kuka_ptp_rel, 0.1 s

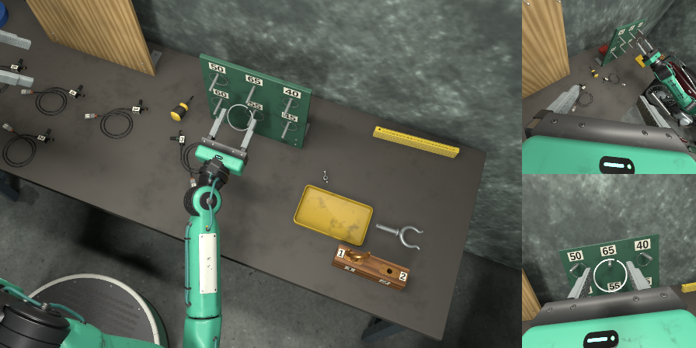R joints 7 37 -10 114 -25 -25 -121, 668 -361 255, 99 -1 13, -1 -100 1, 64. L joints 56 31 -30 120 -108 87 20, 562 79 393, 38 -67 -64, -76 -62 20, 110. Torso joints 679. Base. Camera 163 -624 1289, 35 15 -92, 37 -93 0

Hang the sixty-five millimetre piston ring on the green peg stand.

R: PTP_REL {A1 0.38, A2 -0.01, A3 -0.23, A4 -0.24, A5 0.04, A6 -0.06, A7 -0.01}
R: GRIP(61.7)
